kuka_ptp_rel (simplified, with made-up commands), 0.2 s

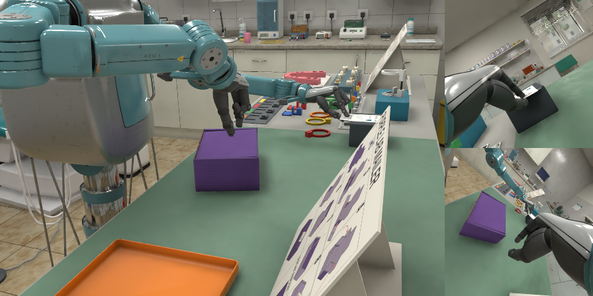R joints 84 73 -86 116 112 -46 -39, 418 -218 1041, 5 16 -99, 34 93 17, 10, tips 15 29 125, 15 65 126, 6 44 74. L joints 41 24 -20 48 123 -27 -85, 692 272 923, 60 -40 -69, -70 15 -70, 0, tips 15 -35 125, 17 -53 126, 6 -44 73. Torso joints 361. Base. Camera 534 -1053 1300, -16 93 -34, 99 15 -5

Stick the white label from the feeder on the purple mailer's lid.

R: PTP_REL {A1 -0.01, A2 -0.08, A3 0.00, A4 -0.12, A5 0.04, A6 -0.03, A7 -0.04}
L: PTP_REL {A1 0.12, A2 -0.09, A3 0.04, A4 -0.25, A5 0.02, A6 -0.09, A7 -0.13}
L: SET_thumb({thumb_x 0.0, thumb_y -4.4, thumb_z -1.2})
L: SET_index({index_x 0.0, index_y 1.6, index_z -0.5})
L: SET_middle({middle_x 0.0, middle_y -0.1, middle_z -1.2})
